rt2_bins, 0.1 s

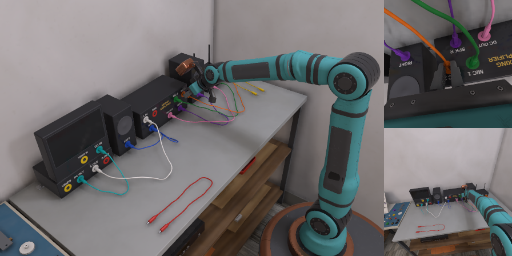R 788 -100 100, 71 -4 -71, 6 100 0, 13. Camera -19 1035 955, 46 -66 -60, -83 -56 -2

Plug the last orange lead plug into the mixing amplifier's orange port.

0 130 128 128 128 128 128 255
